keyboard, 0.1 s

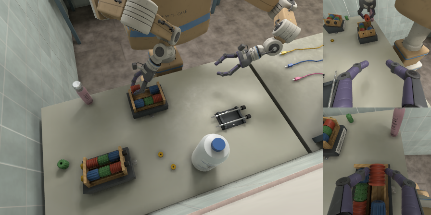R -131 754 477, -58 76 -29, -31 13 94, 34, tips 0 -25 146, 0 26 146. L 278 722 575, -84 54 -6, -7 0 100, 40, tips 0 29 146, 0 -28 147. Base. Camera 882, 0 90 45, 100 0 0

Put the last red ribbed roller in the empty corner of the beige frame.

R> f1 x15
